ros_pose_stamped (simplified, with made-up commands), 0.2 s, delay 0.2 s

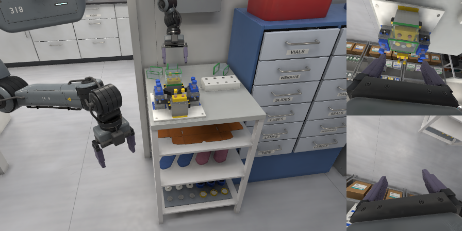R 463 14 132, 0 0 -100, 0 100 0, 94. L 132 512 205, 53 -35 -78, 55 83 0, 94. Base. Camera 1000 -174 679, -64 49 -59, 62 79 -1
right_pose: {position: {x: 0.4627, y: 0.0140, z: 0.1318}, orientation: {x: 0.000, y: -1.000, z: 0.000, w: 0.000}}
right_gripper: {position: 0.0940}
left_pose: {position: {x: 0.1317, y: 0.5120, z: 0.2045}, orientation: {x: 0.272, y: 0.902, z: -0.096, w: 0.321}}
left_gripper: {position: 0.0940}
base: {forward: 0.0000, left: 0.0000, turn_left: 0.000}

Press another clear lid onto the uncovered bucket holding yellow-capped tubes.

right_pose: {position: {x: 0.4628, y: 0.0143, z: 0.1323}, orientation: {x: 0.000, y: -1.000, z: 0.000, w: 0.000}}
left_pose: {position: {x: 0.0969, y: 0.5956, z: 0.1797}, orientation: {x: 0.488, y: 0.805, z: -0.176, w: 0.288}}
base: {forward: 0.0001, left: 0.0000, turn_left: 0.000}
